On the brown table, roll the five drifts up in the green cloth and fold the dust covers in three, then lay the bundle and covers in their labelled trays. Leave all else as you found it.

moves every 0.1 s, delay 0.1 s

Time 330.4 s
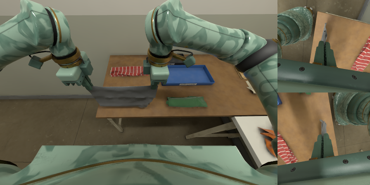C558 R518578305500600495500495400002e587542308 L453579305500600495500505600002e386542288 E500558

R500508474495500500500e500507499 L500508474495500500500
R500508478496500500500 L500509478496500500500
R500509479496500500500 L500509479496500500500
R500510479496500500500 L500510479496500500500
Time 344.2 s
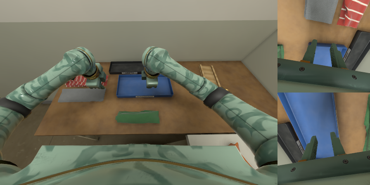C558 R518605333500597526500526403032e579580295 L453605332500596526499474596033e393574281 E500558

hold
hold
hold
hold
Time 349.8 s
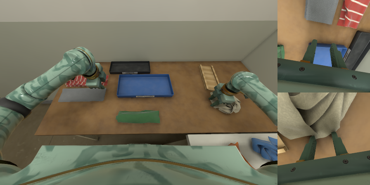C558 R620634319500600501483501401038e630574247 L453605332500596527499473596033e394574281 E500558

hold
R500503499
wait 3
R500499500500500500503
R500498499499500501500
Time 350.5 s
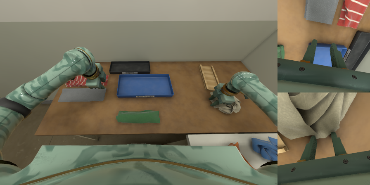C558 R620634319500600501483501402035e630574247 L453605332500596527499473596033e394574281 E500558

R501496499499497501497
R502494499500493500500
R502496500500489500500
R502499499499486501500
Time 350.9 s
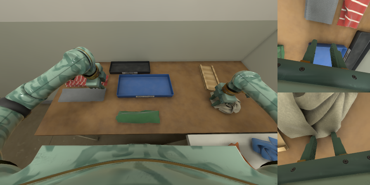C558 R621632319500600501488501401035e631573247 L453605332500596527499473596033e394574281 E500558

R502502499499487501500
R502504500500490500500
R500505500500494500503
R500505499
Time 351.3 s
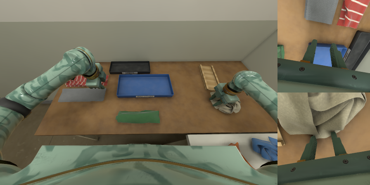C558 R621633318499600500507500400035e630573247 L453605332500596527499473596033e394574281 E500558

hold
R500503499500500500497
hold
hold
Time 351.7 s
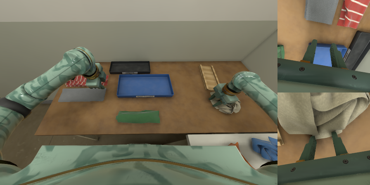C558 R622634319500600500509500400038e630574247 L453605332500596527499473596033e394574281 E500558

hold
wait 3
R500503499500501500503
hold
hold
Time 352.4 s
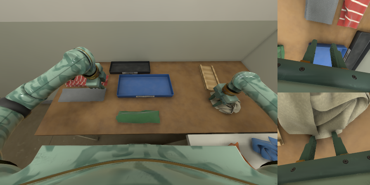C558 R622634319500600500508500400038e630574247 L453605332500596527499473596033e394574281 E500558

R500503499499500500497
hold
hold
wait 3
R500504499500500501503
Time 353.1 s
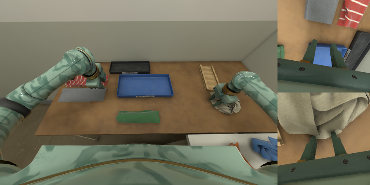C558 R622634319500600500509500400035e630574247 L453605332500596527499473596033e394574281 E500558

R500504499500500501496
R500503498
R500504497499501500490
R500504496499501500494
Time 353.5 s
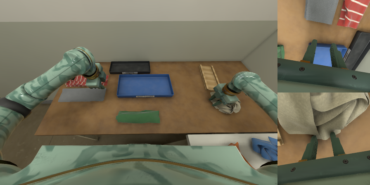C558 R622634318499600500509500400028e630573247 L453605332500596527499473596033e394574281 E500558

R500503496500500500490
R501503496
R501504496499500500494
hold
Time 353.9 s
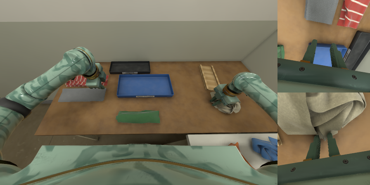C558 R622634317500600500509500400012e631573246 L453605332500596527499473596033e394574281 E500558

R500504497500501501496
R500504496
R500503496500500500495
R500504496
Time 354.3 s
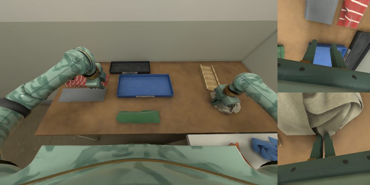C558 R622634317500600500508500400002e631572245 L453605332500596527499473596033e394574281 E500558

R500504497
hold
R500503498
hold
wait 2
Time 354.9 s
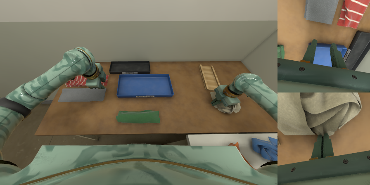C558 R622634316500600500509500400002e631572245 L453605332500596527499473596033e394574281 E500558

hold
R500501498
R500497499500501501500 L500499500500500499500
R499490500501501501500 L501498500499500498500
R499483501502501500500 L501497500499500497500
R499476501503501500500 L500496500499500496500
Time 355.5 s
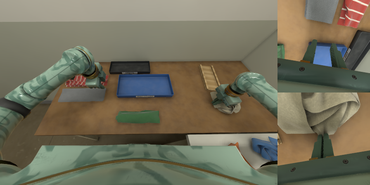C558 R621631316499600501508501400002e632570244 L453605332502597526499474597033e393574281 E500558

R498470502504502500500 L501495500499501495503
R498465503505502500500 L501494500498501494500
R497462504505502500500e509477496 L501494500498500494500
R495462504504502501500e507479499 L501493500498500494500
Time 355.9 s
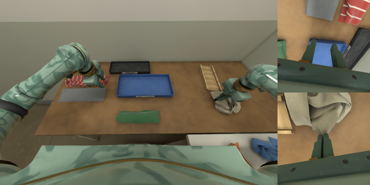C558 R620617317500600508505508400002e636562242 L454602333510597523498477597036e392574280 E500558

R493463506505502501500e506480500 L502493501498500494500
R490461508507502502500e505480499 L502492501499500492500
R488459510510501503500e505479496 L502492501499499490503
R486459511512501504500e504483494 L503492501499498489500
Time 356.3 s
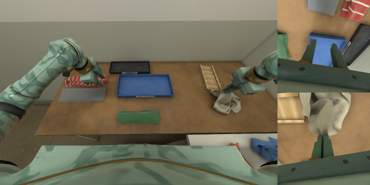C558 R617600320498598517503518402002e639552241 L454599333521595521495479598037e391573279 E500558

R483460513512501505500e502491497 L504493501499498489500
R482460515512501505500e501493501 L503492501499499489500
R482460515512501504500e501490503 L503492501499499489500
R481460514511501504500e501486505 L503491501499498489500
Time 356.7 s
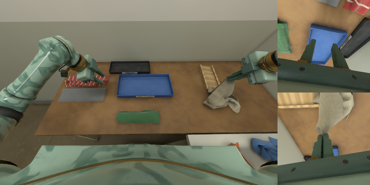C558 R609582326493593535500535406002e640546240 L456596334537591520490483598039e389575275 E500558

R481460514511501504500e501490505 L503491501499498489503
R481460515512500505500 L503491501499498489500
R480460515512500505500 L504491501499498489500
R478461515512501504500 L504491501499499488500
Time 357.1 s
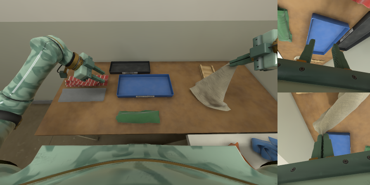C558 R601564332487585551496550414002e641542243 L457592335551584520484486598042e388576272 E500558

R476462515512501504500 L504491502500498488500
R473465515512501503500 L505492502500498489500
R472469514511501503500 L505492501500498490503
R472475513508502501500 L504493501500497492500e504508495
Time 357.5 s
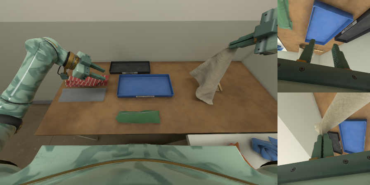C558 R590549338484574565491564424002e638547254 L459588335564574521479490597042e388579269 E500558

R473480511506502500500 L504494501500497494500
R472483510505503499500 L504495502501497495500
R471485509505503499500 L503495501501497494500
R471487509505502499500 L503495501501497494500
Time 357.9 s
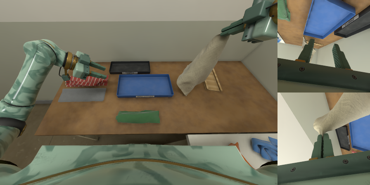C558 R578540343487569571488571430002e632548269 L461586336570567524474492596045e389582268 E500558

R470489509504502499500 L504495501501497495500
R470489509504503499500 L504495501501497495500
R470489509505503499500e477495529 L504495501501497495500
R471489509505502499500 L504495501501497495500
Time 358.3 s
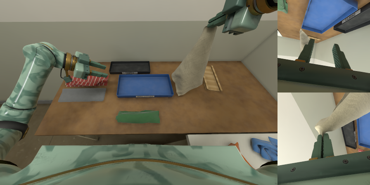C558 R565535347491564576487575435002e623545282 L462583337574561529469493595045e390584265 E500558

R471489509505502499500 L504496501501497495500
R470489508505503499500 L504496501501497495500
R470489508504503499500 L504495501501497495500
R470489509504502499500 L504495501501497494500
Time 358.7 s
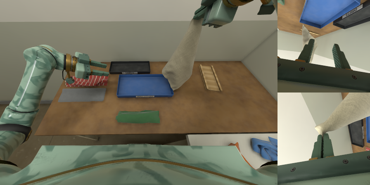C558 R551531351495559581485579441002e613541294 L464582337577555533464495593045e392587264 E500558

R470490509505502499500 L504496501501497494500
R471490508505502499500e472492517 L504496501501497495500
R471488508505503499500e471491516 L504495501501497495500
R470489508505503499500e469491515 L504495501501497495500
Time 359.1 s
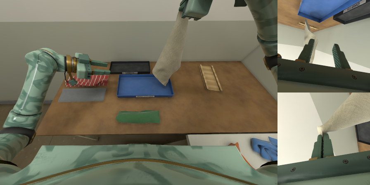C558 R538526355499554584485583446002e601536302 L466580338580548537459497591045e394590262 E500558

R470489508504502499500 L504495501501497495500
R473490507504502499500 L504496501501497495500
R476491506504502499500 L504496501501497496500
R480492505504501499500 L503496500501498496500
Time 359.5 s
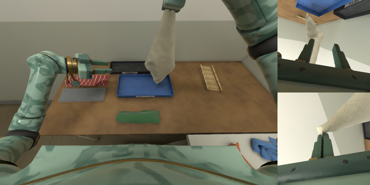C558 R526522359503549587484586452002e588531308 L468578339581541541455499589045e396593260 E500558

R485494504503501500500 L502497500501499497500
R490496503502501500500 L502498500500499498500
R494497501
hold
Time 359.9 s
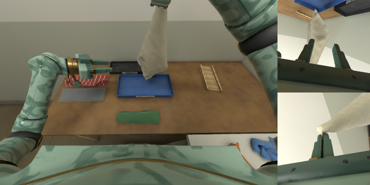C558 R520520361505546589484588455002e580529310 L469577339582538543453500588045e398595259 E500558

hold
hold
L500500500
hold
